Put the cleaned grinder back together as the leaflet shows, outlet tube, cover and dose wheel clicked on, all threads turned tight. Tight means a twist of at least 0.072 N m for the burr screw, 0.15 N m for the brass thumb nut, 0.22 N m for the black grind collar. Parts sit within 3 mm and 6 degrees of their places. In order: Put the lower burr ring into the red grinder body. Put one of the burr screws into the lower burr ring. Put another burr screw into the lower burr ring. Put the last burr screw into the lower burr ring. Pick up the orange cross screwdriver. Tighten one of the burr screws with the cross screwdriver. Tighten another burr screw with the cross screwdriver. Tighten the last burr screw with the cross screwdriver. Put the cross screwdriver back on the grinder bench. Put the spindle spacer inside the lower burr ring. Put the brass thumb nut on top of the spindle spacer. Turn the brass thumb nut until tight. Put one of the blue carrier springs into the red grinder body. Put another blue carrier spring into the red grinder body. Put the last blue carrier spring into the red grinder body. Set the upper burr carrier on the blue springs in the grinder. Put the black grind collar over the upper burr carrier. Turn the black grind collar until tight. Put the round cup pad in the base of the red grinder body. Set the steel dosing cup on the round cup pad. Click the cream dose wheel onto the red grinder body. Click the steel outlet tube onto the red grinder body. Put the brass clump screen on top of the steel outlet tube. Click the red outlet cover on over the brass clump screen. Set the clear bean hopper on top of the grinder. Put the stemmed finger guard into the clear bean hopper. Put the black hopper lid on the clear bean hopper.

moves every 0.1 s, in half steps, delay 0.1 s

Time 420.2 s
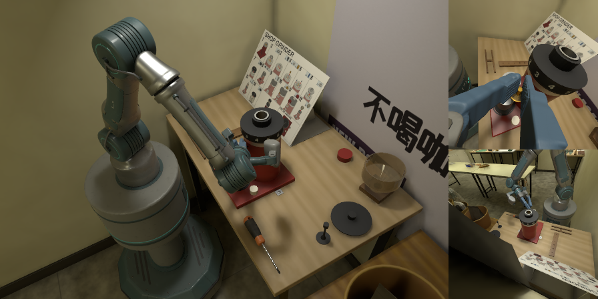C547 R489690438498551586600496504006e431595422

R480502538502490500500
R489500521
hold
hold
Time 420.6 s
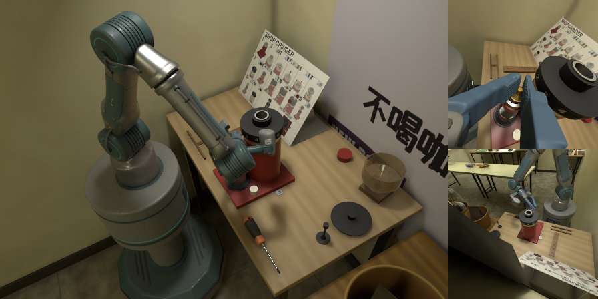C547 R487691443495550586600496508006e431594424

R498498502
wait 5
R498504500502500502500
R496508499503500505500
R496510499
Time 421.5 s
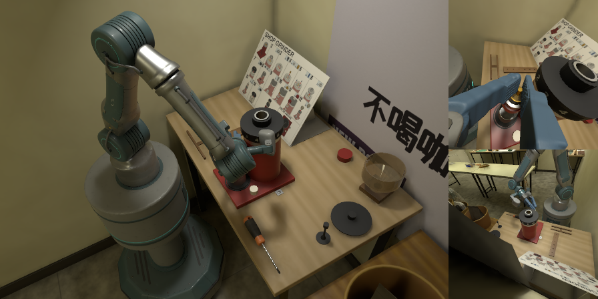C547 R487691443494549587600497508006e432594424

R496508502504500502500
R496508502502500500500
R498508502
R498504502
